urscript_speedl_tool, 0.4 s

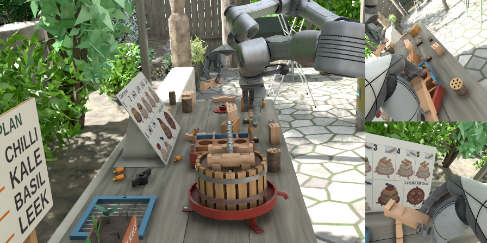R 97 360 1710, -17 96 -21, -78 0 62, 16, tips 16 36 133, 26 68 135, 7 68 134, -11 47 60. L 194 390 1276, 0 100 2, -10 2 -99, 104, tips 8 17 130, 25 -119 132, 7 -117 132, -12 -123 128. Base. Camera 602, -2 29 96, 100 7 0

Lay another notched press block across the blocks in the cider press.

speedl(in_tool([0.276, -0.090, 0.014, 0.16, 0.00, -0.54]), a=5) # right
rq_move(252) # right
set_thumb([0.000, 0.000, 0.000]) # right
set_index([0.000, 0.000, 0.000]) # right
set_middle([0.000, 0.000, 0.000]) # right
set_ring([0.000, 0.000, 0.000]) # right
speedl(in_tool([-0.021, 0.282, -0.040, 0.01, 0.00, 0.00]), a=5) # left
rq_move(0) # left
set_thumb([0.000, 0.000, 0.000]) # left
set_index([0.000, 0.000, 0.000]) # left
set_middle([0.000, 0.000, 0.000]) # left
set_ring([0.000, 0.000, 0.000]) # left
set_base([0.000, 0.000, 0.000])
